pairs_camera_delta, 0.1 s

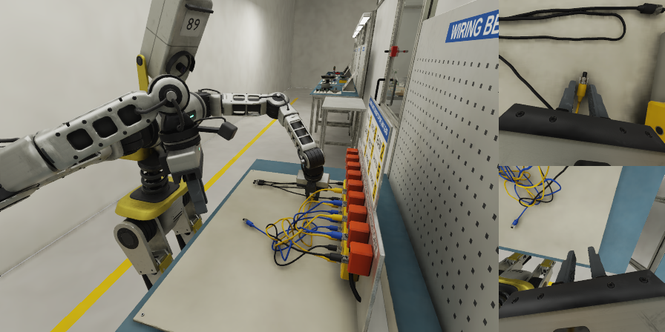R -93 71 531, 19 90 39, 13 37 -92, 24. L 244 118 1066, 15 69 71, 94 14 -32, 24. Base. Camera 530, 0 -92 -38

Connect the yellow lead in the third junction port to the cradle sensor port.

R: position x=+0 y=+0 z=+0 | L: position x=+0 y=+3 z=+1 rotation rx=-0.1 ry=+0.2 rz=+0.1 | base forward=+0 left=+0 turn_left=+0.0
